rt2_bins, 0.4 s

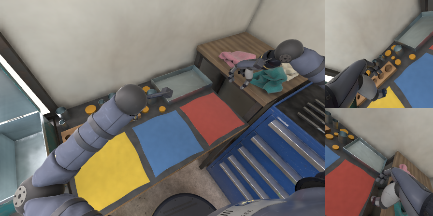R 529 -309 203, -11 -2 -99, 98 18 -11, 45, tips 15 17 124, 24 76 125, 6 77 125, -10 40 66, -21 39 59. L 512 172 188, 0 0 -100, -100 -2 0, 45, tips 15 -17 124, 24 -76 125, 6 -77 125, -10 -40 66, -21 -39 60. Base. Camera 170 213 665, 55 -26 -80, -33 -94 8

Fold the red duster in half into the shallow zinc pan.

0 128 122 111 129 122 135 135 128 123 129 128 131 129 128 131 129 128 127 129 128 127 129 121 72 123 127 127 130 135 128 133 129 128 125 129 128 125 129 128 128 129 128 129 129 128 128 128
